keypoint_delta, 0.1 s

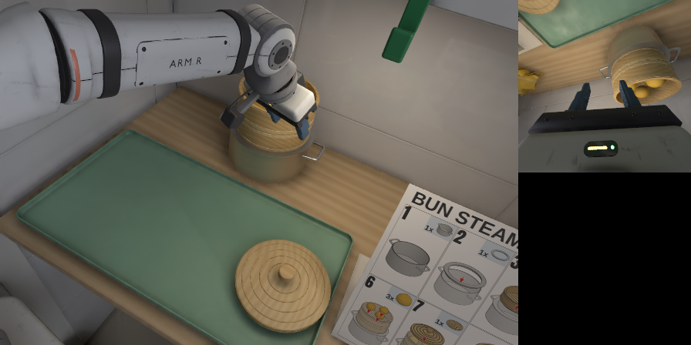R 109 400 517, 36 86 37, -73 1 68, 54. Camera 1432, 9 72 69, 99 -13 0

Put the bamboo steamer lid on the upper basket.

R493513446505496495511497500
